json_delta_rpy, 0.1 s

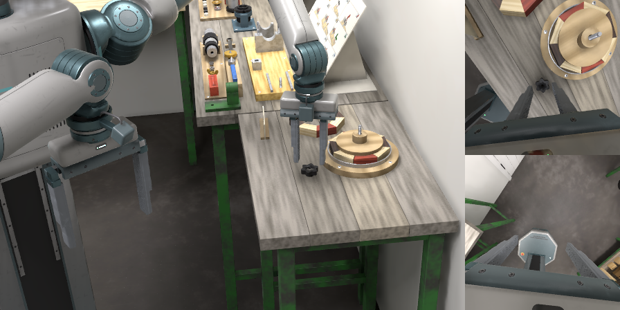R 442 -8 1080, 0 0 -100, 0 -100 0, 128. L 221 619 850, 0 0 -100, 78 62 0, 51. Base. Camera 1359 -376 1760, -71 48 -51, 59 81 -6

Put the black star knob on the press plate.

{"left": {"position": {"x": 0.3, "y": -0.5, "z": -5.2}}}
